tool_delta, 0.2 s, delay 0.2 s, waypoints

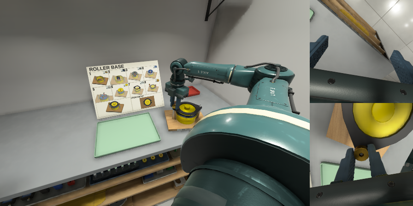R 105 384 527, 0 100 0, 67 0 -74, 24. L -372 172 116, 0 100 0, -67 0 -74, 110. Base. Head -48 35. Camera 495, 0 57 82, 100 0 0

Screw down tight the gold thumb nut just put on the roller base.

R499501502500500605476 L500500500 B500500500 E501500
